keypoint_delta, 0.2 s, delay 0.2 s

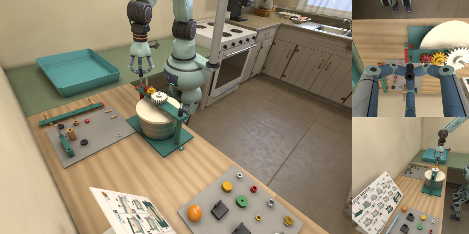R -137 395 776, -4 100 0, 21 1 -98, 14, tips 0 -17 132, 12 7 131, -13 7 132. Base. Camera 661, 5 64 76, 100 -7 0

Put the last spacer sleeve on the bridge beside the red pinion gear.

R500505500503500486497500514t500505497i495496497m506493495 B500500500
